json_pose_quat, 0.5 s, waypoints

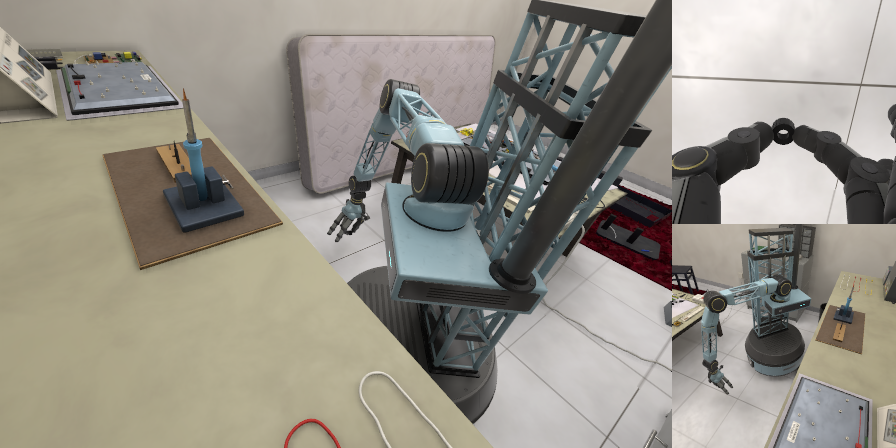R 201 -633 158, 3 2 -100, 79 61 3, 18, tips 0 -22 175, 30 104 172, 0 19 177, -30 108 170. Camera 323 682 1209, -3 -79 -61, -99 -5 10
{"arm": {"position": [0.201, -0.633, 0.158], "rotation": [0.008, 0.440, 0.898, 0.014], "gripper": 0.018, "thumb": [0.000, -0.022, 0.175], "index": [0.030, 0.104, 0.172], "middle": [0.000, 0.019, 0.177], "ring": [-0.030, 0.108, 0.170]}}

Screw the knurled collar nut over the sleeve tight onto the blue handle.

{"arm": {"position": [0.202, -0.633, 0.278], "rotation": [0.006, 0.440, 0.898, 0.017], "gripper": 0.003, "thumb": [0.000, -0.016, 0.173], "index": [0.030, 0.095, 0.176], "middle": [0.000, 0.009, 0.174], "ring": [-0.030, 0.104, 0.173]}}
